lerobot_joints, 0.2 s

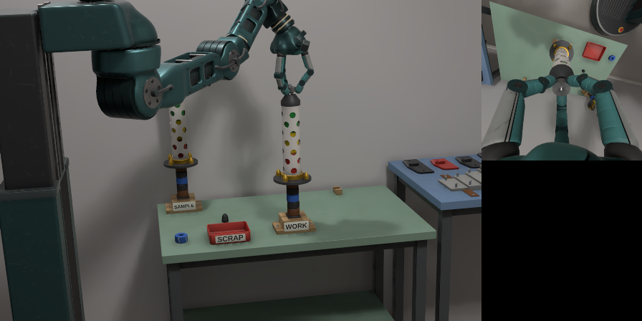R joints -55 87 39 -38 -105 -128, 482 452 394, 0 0 -100, -97 25 0, 23, tips 0 -20 151, 17 10 152, -17 10 151. Torso joints 572. Base. Camera 130 -1428 721, 11 96 -26, 99 -12 -4
{"j1.pos": -54.5, "j2.pos": 86.6, "j3.pos": 38.9, "j4.pos": -38.4, "j5.pos": -105.2, "j6.pos": -128.2, "grip.pos": 16, "thumb_x.pos": 0.0, "thumb_y.pos": -20.4, "thumb_z.pos": 151.3, "index_x.pos": 16.6, "index_y.pos": 9.6, "index_z.pos": 151.5, "middle_x.pos": -17.1, "middle_y.pos": 9.9, "middle_z.pos": 151.4, "t1.pos": 571.6, "forward.pos": 0.0, "left.pos": 0.0, "turn_left.pos": 0.0}

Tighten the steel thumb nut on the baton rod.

{"j1.pos": -54.8, "j2.pos": 91.7, "j3.pos": 26.8, "j4.pos": -40.6, "j5.pos": -105.2, "j6.pos": -116.7, "grip.pos": 6, "thumb_x.pos": 0.0, "thumb_y.pos": -18.4, "thumb_z.pos": 150.3, "index_x.pos": 13.2, "index_y.pos": 7.6, "index_z.pos": 150.0, "middle_x.pos": -13.6, "middle_y.pos": 7.9, "middle_z.pos": 149.9, "t1.pos": 571.7, "forward.pos": -0.2, "left.pos": 0.0, "turn_left.pos": 0.0}
